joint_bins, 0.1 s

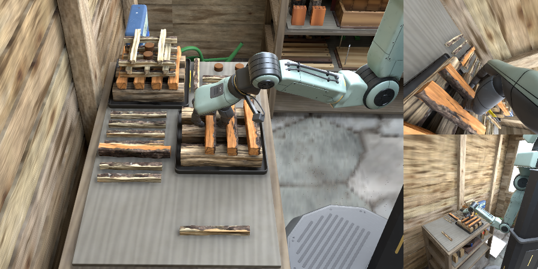R joints -52 0 115 -26 -83 5, 439 308 92, 20 -28 -94, 82 58 0, 21, tips 20 28 148, 21 82 150, 8 54 76, -13 52 67. Torso joints 712. Base. Camera -137 1154 1015, 42 -59 -69, -81 -59 1

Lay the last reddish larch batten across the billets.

129 129 131 130 126 123 48 128 129 128 128 128 128 128 128 128 128 128 128 128 128 128 128
